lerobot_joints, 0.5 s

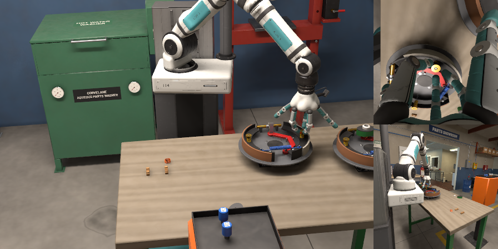R joints -59 36 95 0 49 78, 358 490 112, 0 0 -100, 94 -33 0, 28, tips 0 -22 147, 110 -36 131, 13 18 147, -13 18 147, -111 -36 131. Torso joints 721. Base. Camera 1966 266 1006, -87 -11 -48, -11 99 -4
{"j1.pos": -58.6, "j2.pos": 36.1, "j3.pos": 95.0, "j4.pos": 0.2, "j5.pos": 48.6, "j6.pos": 77.6, "grip.pos": 18, "thumb_x.pos": 0.0, "thumb_y.pos": -22.5, "thumb_z.pos": 147.2, "index_x.pos": 110.4, "index_y.pos": -35.9, "index_z.pos": 131.4, "middle_x.pos": 12.8, "middle_y.pos": 17.8, "middle_z.pos": 146.8, "ring_x.pos": -12.6, "ring_y.pos": 17.9, "ring_z.pos": 146.7, "little_x.pos": -110.9, "little_y.pos": -36.3, "little_z.pos": 130.8, "t1.pos": 721.4, "forward.pos": 0.0, "left.pos": 0.0, "turn_left.pos": 0.0}

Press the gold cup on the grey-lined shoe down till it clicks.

{"j1.pos": -58.6, "j2.pos": 37.0, "j3.pos": 95.1, "j4.pos": 0.2, "j5.pos": 47.6, "j6.pos": 77.6, "grip.pos": 17, "thumb_x.pos": 0.0, "thumb_y.pos": -21.9, "thumb_z.pos": 147.1, "index_x.pos": 114.0, "index_y.pos": -37.0, "index_z.pos": 128.0, "middle_x.pos": 13.3, "middle_y.pos": 17.9, "middle_z.pos": 146.9, "ring_x.pos": -12.7, "ring_y.pos": 17.2, "ring_z.pos": 146.4, "little_x.pos": -113.1, "little_y.pos": -36.9, "little_z.pos": 128.6, "t1.pos": 721.8, "forward.pos": 0.0, "left.pos": -0.2, "turn_left.pos": 0.0}
